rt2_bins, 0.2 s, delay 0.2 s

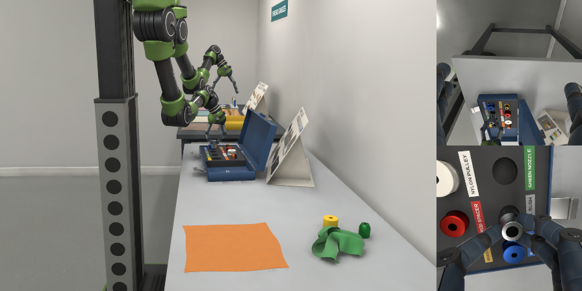R 279 279 910, -9 -2 -100, -99 -13 9, 13, tips 0 -15 145, 12 17 146, -12 13 146. L 328 722 1112, 0 -20 -98, 100 0 0, 126, tips 0 75 145, 12 -74 147, -12 -74 147. Base. Camera 311 -1591 1351, -1 97 -24, 100 1 1

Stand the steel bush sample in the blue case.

0 128 128 128 128 128 128 255 128 128 128 128 128 128 128 128 128 128 128 128 128 128 128 0 128 128 128 128 128 128 128 128 128 128 128 128
